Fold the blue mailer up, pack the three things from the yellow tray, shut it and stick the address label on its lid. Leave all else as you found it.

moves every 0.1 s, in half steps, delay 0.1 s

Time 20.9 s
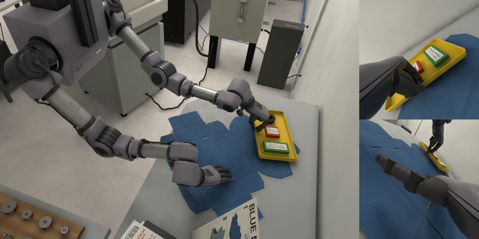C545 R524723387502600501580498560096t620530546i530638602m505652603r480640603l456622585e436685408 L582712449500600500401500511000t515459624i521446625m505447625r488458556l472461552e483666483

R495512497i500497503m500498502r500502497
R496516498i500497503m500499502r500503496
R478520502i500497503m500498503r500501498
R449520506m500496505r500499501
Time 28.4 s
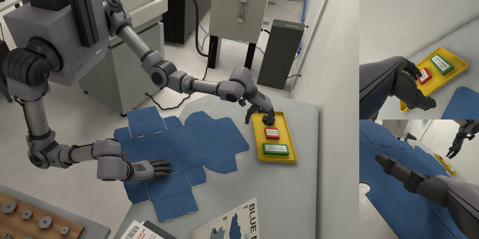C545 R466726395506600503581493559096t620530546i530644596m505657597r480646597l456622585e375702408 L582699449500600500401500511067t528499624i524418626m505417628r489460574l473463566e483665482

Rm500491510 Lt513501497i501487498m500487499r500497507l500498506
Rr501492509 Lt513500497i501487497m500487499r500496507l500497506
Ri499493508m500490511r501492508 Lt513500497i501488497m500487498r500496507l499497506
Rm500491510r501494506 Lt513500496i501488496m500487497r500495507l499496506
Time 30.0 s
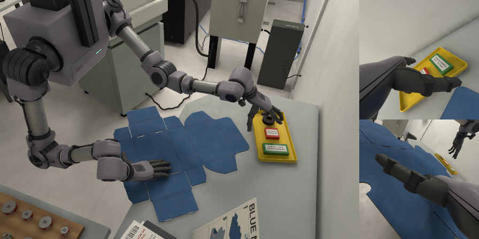C545 R466726395505600503581494559096t620530546i531646594m505659595r479649593l456622585e375702408 L582699449500600500401500511096t589495599i529367608m505356609r487432605l469440593e483665482

R478492486495510518500r501491510 L474502493503530506500t509496491m500497498r499490503l498492502
R482486479495514518500i499491510m500491511r501491510 L467502489501536507500t508496491m500497498r499490502l498492502
R492484477495516513500i499491509m500490510r501490510 L470504488502536505500t508496491i501496496m500497498r499490502l498492501
R498484478496516511500i499493507m500490510r501491508 L474508490503538504500t507496490m500497497r499490501l498492501
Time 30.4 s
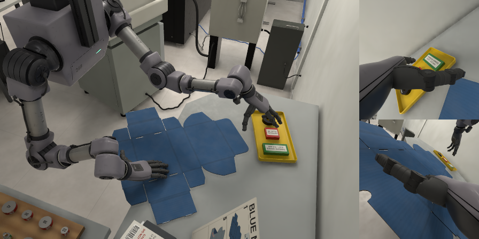C545 R463723393500600503585499553096t620530546i530640601m505654601r480643600l456622585e374701405 L577699448497600502405497530096t601490588i529365606m505351606r486419609l467430596e482667483

R500486479499518511500i500499500m500493507r500496504 L473510492502538501500t507495490i500496496m500496497r499489500l498491501
R503488479500520509500i500504496m500499501r500500499 L473512492502536501500t506495490i500496496m500497497r499489500l498491500
R504488477499518506500m500504496r499504495 L471514491502534501500t506495490i500496496r499489499l498491500
R506488476500518504500i500503497m500509491r500504495 L472514489500536500500t505495489i500497496m500498497r499492500l498491499
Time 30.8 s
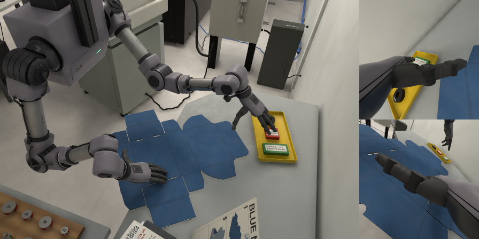C545 R463720388494600503591504542096t620530546i529636605m505647609r481636607l456622585e376701402 L571701446497600505417495556096t609484576i530362603m505346602r485406610l465419597e480670484

R508490477500520504500m500506493 L472518489500536500500t505495489m500496495r499494500l498491498
R508492477500520504500i500501499m500502497 L471518491501538498500t504495489m500496495r500496501l498491498
R510494478501516503500r500501500 L469518490501536498500t504495489i500497497m500496495r500496501l499493499
R510494474500516500500m500500501 L468520487500536500500t503494489r500496501l499495499
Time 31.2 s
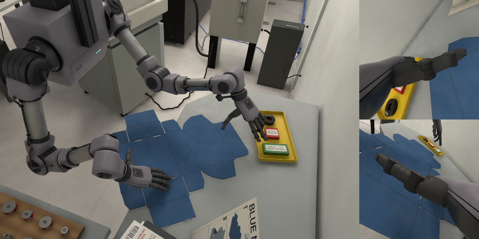C545 R464717383492600504596507528096t620530546i530639602m505654601r480640602l456622585e378700399 L565705444500600506436495577096t616478562i530361603m505346602r484397610l462408596e477674485

R508496473498516499500 L471520486498536499500t503494489r500496501l499496500
R508498473497516501500 L471520486498536499500t502495491i500500499m500500499r500496500l499496500
R510500474499514502500m500500499 L469520485499536502500r500496500
R509500471497514501500m500502497 L470518484499536502500i500502502m500502502r500496500l499497500
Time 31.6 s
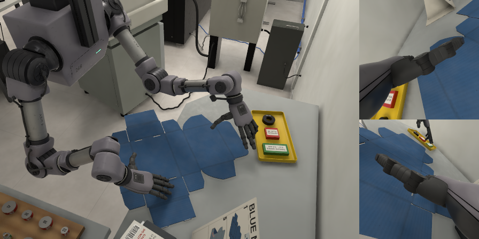C545 R466717378492600505598507516096t620530546i530639602m505654602r480641602l456622585e378699396 L558709441503600506460496591096t620471549i530358599m505344599r483392611l461401595e475676486

R507502470496512498500m500501498 L471516482497536501500m500502503r500496500l499497500
R505504473496510498500m500499501 L468516483496536503500r500497500l499497500
R505504473496510500500 L467516482495536504500i500501501r500497500l499497499
R506504472494508499500 L469514481494536506500r500497500l499496499
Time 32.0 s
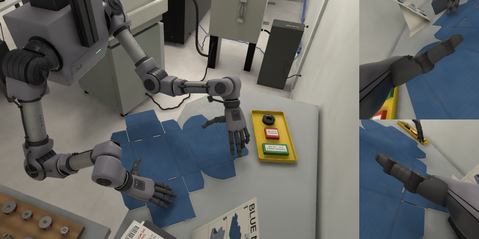C545 R468717371492600504600508506096t620530546i530639602m505655600r480641602l456622585e379698393 L551713437503600503487497599096t620470546i530360601m505346601r483387611l460397595e475676486

R505506473496506498500 L473510483494532506500r500497500
R501504485498504499500 L484506491498518504500r500497500l499497499
R500500496 Lr500497500l499497499
L499500502r500497500
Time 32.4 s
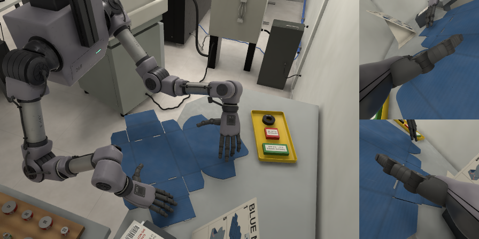C545 R469718366493600502600507501096t620530546i530639602m505653602r480641602l456622585e379697390 L545715433501600500510500600096t620470546i530361602m505346602r483383611l459393594e476675485

Lr500496500l499497499
R498506495 L498506495r500496499l499497499
R489524478 L491524475r500496499
R482538467500502500500 L487538461500502500500r500496499l499497499
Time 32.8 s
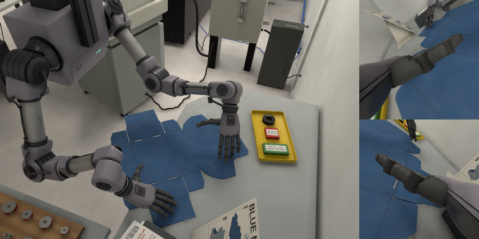C545 R469718366493600501600507501096t620530546i530639602m505653602r480641602l456622585e378697390 L545716433500600500510500600096t620470546i530361602m505346602r482378611l458389593e476674485

R484538475 L489538471r500496499l499497498
R492536489i500499501m500498503r500498502l500500501 L497530489r500496499l499497498
R493530501i500496504m500494507r501495505 L496522503r500498500l499497498
Ri499494506m500492510r501492508 Lr500501502
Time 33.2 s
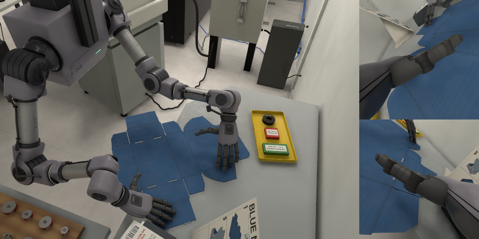C545 R468723360497600501600503501096t620530546i530642598m505657598r480644598l456622585e372694386 L544722427501600499510501599096t620470546i530361602m505346602r482371608l457385591e475673483

R492522502i499492508m500491511r501490509 Lr500504504l499498498
Ri499491509m500490511r501490509 Ll499497498
Ri499491509m500493508r501490509 Lr500504504
R487522502i499490508m500497503r501492508 L493516505r500504504l500498499
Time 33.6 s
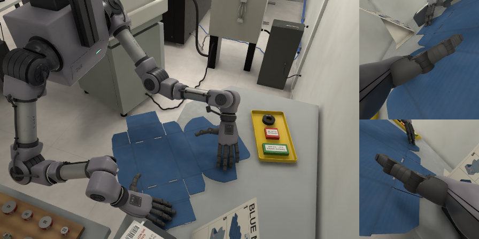C545 R468724360501600500600499500096t620530546i530640601m505655601r480642600l456622586e370694386 L544722427502600497510503599096t620470546i530361602m505346602r481370608l457382588e475674483

R493522505502498517500i499492508r501494506 L494518511507500504500l500498498
R517522511501492519500i499492507m500498501 L500518534507492504500r500503504
R541520520501484519500m500497502r501494506 L507516558509484505500r500503504
R561522531502480517500i500496503m500497503 L515514577509482505500r500503504
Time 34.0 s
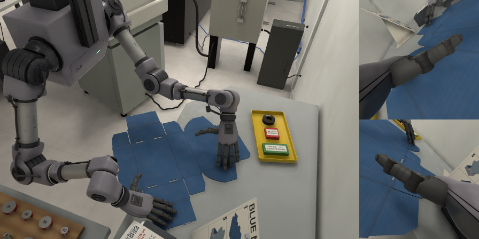C545 R470723360501600500600499502096t620530546i530639602m505654601r480640602l456622586e373695388 L544723429502600495508504600096t620470546i530361602m505346602r481366606l456379586e474676485

R568522535502478517500i500496503r500496504 L517514582510480503500r500503503
R566520525502474517500i500497503m500496505 L505516574509478505500r500501502
R563520514500472516500m500496505r500496504 L496518562507478504500i500501501m500499499r500500501
R564520512500472516500 L494518556507476504500i500502502m500498497r500500501
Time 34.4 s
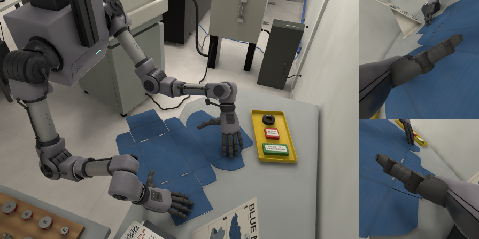C545 R485723364500600500599500517096t620530546i530639602m505653601r480640603l456622586e394698394 L548724443502600497492504600096t620470546i530360601m505346601r480360603l456378586e472683494

R567520519500472516500m500496505r500498502 L493518558509476505500i499504504m500497495r500501501
R566520525499472515500r500499501 L491518561509478505500i499507507m500496495r500499498
R562520532499474515500m500497504r500500499 L490518565507480504500r500497495
R552520547499476515500r500502498 L488518571509484505500i499508508m500496495r500497495
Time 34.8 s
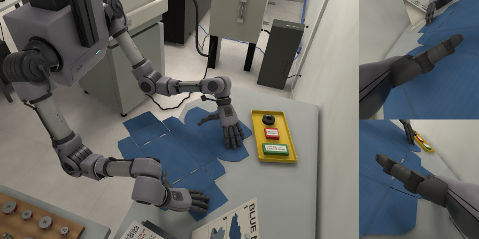C545 R501723365500600499594501535096t620530546i530639602m505653603r481639604l456622586e412694395 L548724454502600496473504596096t620470546i530358599m505343598r480357599l456378586e467689501

R544520561497478514500m500498502r500502497 L489518578509486505500i499509509m500502502r500501501
R541520570495480513500r500502497 L488518585509486505500m500504505r501506506
R539522571495480513500m500499501r500501499 L484520583509486505500m500502503r501505506
R538520569495480513500m500497503r500499501 L483522584509484505500m500498497r501506507
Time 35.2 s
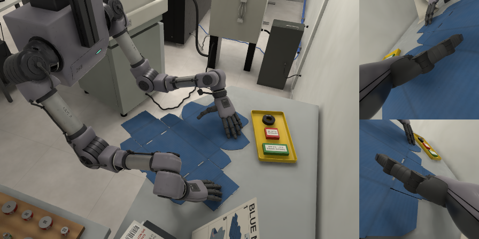C545 R513723374499600499588501547096t620530546i530640601m505655601r480642600l456622586e426690402 L548725468502600496461505592096t620470546i530357598m505343598r480355597l456378586e463694512

R537520570496480511500m500496504r500497505 L483522582511484506500m500496495r500504505
R536522572496480511500m500495505 L482522583511484506500m500497495
R537522575495480513500m500494506r501496505 L480522583511484506500i499509509m500498497r501507507
R536522576493480512500m500494507r500497503 L480522583511484508500m500504505r501508509
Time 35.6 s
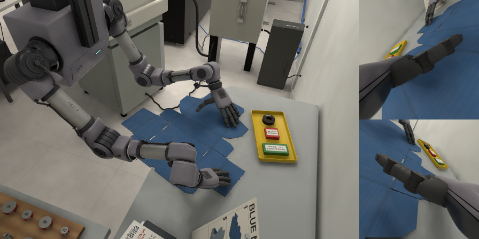C545 R523723385499600499582501557096t620530546i530640601m505654601r480642601l456622586e436686409 L546725483504600495450506586096t620470546i530357597m505340594r480355597l456378586e458698527

R533522577493478512500m500496505r500503496 L479522580511484508500m500506508r501510510
R531524576493478512500m500496505 L476522581511484508500
R529524577493480512500 L475522580510484510500m500507508
R529522580493480512500m500496505r500499500 L473522579510484510500m500509510
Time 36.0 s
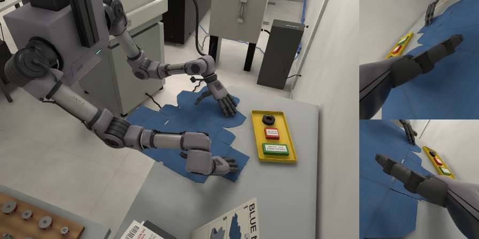C545 R533723398500600499574501567096t620530546i530639602m505654601r480644599l456622586e444679415 L544725498505600496440506580096t620470546i530357597m505343597r480356598l456378586e453698542

R528522579493480512500r500497503 L474522577510484510500m500509510r501510509
R528522579492480511500m500496505r500496504 L473524574509484512500i499509509r501510509
R522522572492482511500 L474524568509486512500i499509509r501510509
R505522549492488511500m500495506r500497503 L479524548i499509509m500507508
